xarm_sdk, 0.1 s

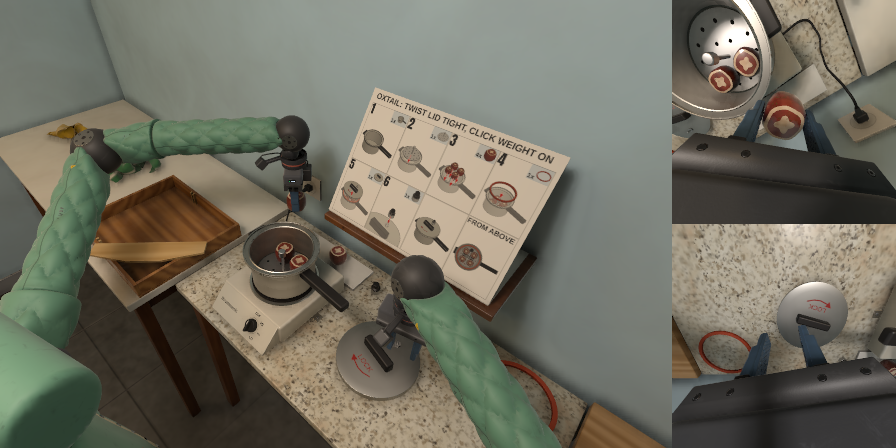R 601 -264 996, 0 0 -100, -18 98 0, 40. L 778 208 1029, 1 1 -100, 78 63 1, 52. Camera 173 -434 1716, 58 48 -66, 64 -76 1
right.set_servo_cartesian([600.7, -263.7, 996.0, -179.9, 0.1, -169.6])
right.set_gripper_position(309)
left.set_servo_cartesian([778.4, 207.8, 1029.4, 179.4, 0.1, 129.0])
left.set_gripper_position(405)

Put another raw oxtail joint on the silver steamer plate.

right.set_servo_cartesian([600.6, -263.8, 996.1, -179.9, 0.2, -169.6])
left.set_servo_cartesian([733.2, 201.3, 1036.1, 179.7, -0.1, 129.0])
left.set_gripper_position(367)
